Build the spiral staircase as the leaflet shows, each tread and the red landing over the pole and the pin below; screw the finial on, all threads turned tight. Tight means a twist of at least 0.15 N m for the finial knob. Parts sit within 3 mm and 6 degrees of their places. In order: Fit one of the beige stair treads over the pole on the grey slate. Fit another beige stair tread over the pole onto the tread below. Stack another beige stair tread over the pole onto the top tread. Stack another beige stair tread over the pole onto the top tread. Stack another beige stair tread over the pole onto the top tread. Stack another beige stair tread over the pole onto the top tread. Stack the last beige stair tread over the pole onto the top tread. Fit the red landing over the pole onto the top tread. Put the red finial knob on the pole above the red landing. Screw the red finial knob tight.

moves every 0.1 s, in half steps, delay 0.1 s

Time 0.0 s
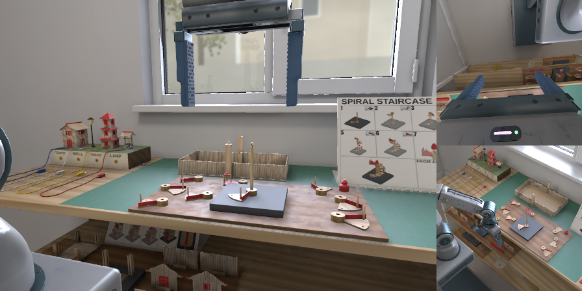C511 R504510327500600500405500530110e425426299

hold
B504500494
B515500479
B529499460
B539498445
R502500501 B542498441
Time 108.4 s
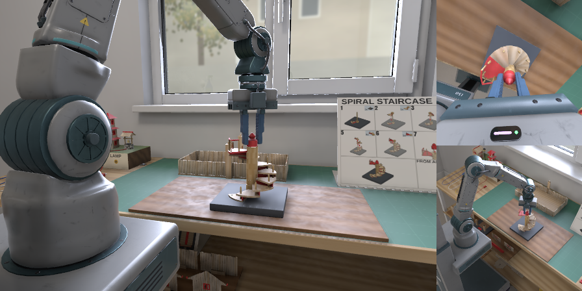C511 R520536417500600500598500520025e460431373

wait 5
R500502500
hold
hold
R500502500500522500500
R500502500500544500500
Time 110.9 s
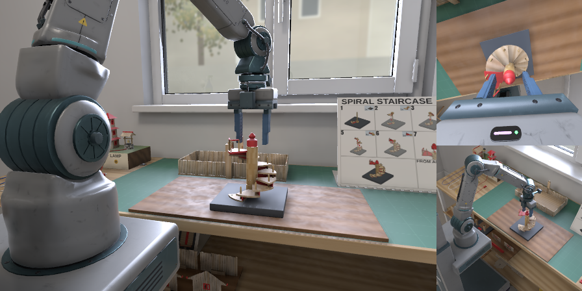C511 R520535417500600500590500456056e458431375

R496432496
R487418488
R473416476
R460426464
R451440453
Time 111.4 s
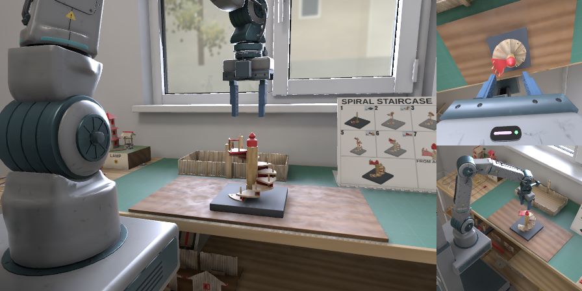C511 R516517414500600500590500457056e453427364

R453458454
R463472463
R478486480
R490494493
hold
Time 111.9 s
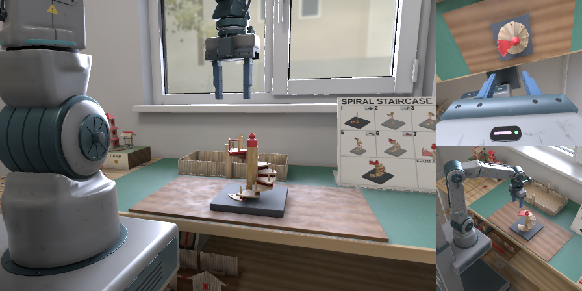C511 R507509405500600500590500457056e448425345

R500500500
hold
hold
hold
hold
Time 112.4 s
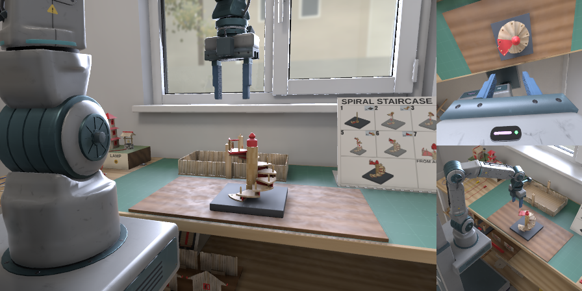C511 R507509405500600500590500457056e448425345

hold
hold
hold
hold
hold
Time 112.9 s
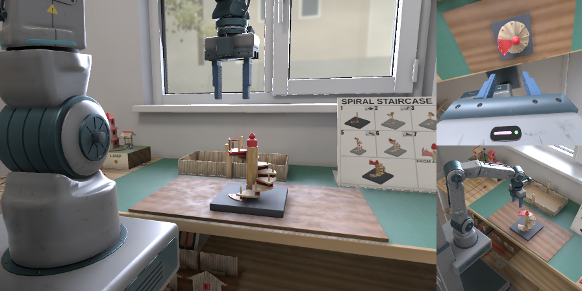C511 R507509405500600500590500457056e448425345

done
